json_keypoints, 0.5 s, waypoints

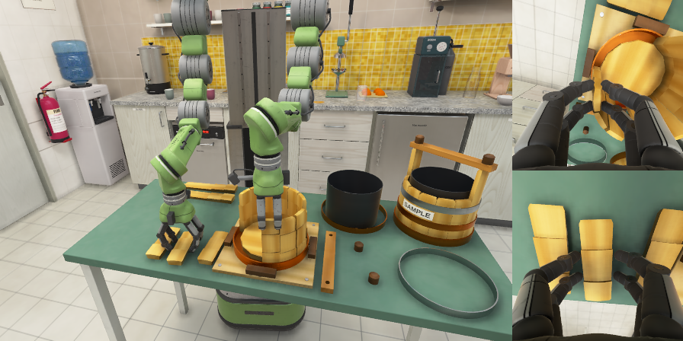R 512 -187 819, 0 -1 -100, 4 100 -1, 49, tips 18 -32 146, 18 32 146, -18 33 147, -18 -32 147. L 585 73 953, 2 2 -100, -100 -5 -2, 7, tips 19 11 146, 18 -12 146, -18 -11 147, -18 11 147. Base. Camera 1169 96 1370, -90 -8 -43, -7 100 -4
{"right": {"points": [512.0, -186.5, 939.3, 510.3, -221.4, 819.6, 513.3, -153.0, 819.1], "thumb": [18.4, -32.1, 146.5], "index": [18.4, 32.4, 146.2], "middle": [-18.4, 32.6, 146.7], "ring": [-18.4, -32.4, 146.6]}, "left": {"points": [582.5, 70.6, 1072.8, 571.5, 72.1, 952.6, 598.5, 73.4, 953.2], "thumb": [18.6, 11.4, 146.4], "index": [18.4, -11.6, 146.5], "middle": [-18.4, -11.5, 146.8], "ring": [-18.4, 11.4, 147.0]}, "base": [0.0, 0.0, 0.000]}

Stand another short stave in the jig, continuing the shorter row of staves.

{"right": {"points": [511.1, -185.1, 936.3, 509.7, -220.1, 816.4, 512.8, -151.4, 816.1], "thumb": [18.4, -30.6, 146.5], "index": [18.4, 32.2, 146.3], "middle": [-18.4, 31.2, 146.7], "ring": [-18.4, -31.1, 146.6]}, "left": {"points": [582.5, 70.7, 1068.7, 575.1, 72.3, 948.5, 595.1, 73.3, 948.9], "thumb": [18.6, 3.4, 143.1], "index": [18.4, -0.3, 141.8], "middle": [-18.4, 1.4, 141.8], "ring": [-18.4, -1.8, 141.7]}}
